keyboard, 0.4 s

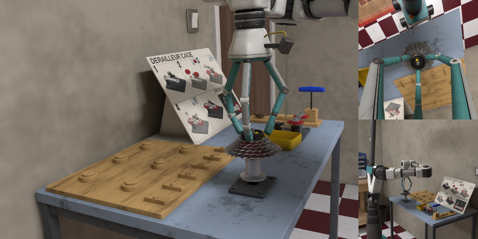R 134 200 698, 0 100 0, -99 0 -15, 50, tips 0 -32 199, 27 16 200, -27 16 199. Camera 322, -2 23 97, 100 7 0

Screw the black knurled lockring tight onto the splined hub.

> a1 f1 q10
